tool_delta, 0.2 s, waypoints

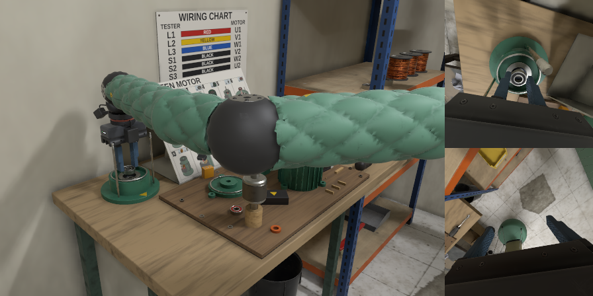R 900 163 1300, 0 100 0, 96 0 29, 110. L -256 418 898, 0 100 0, 69 0 72, 33. Base. Camera 1296, 0 38 93, 100 0 0

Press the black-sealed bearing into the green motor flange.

R500500500500500500500 L500500503500500500468 B500500500
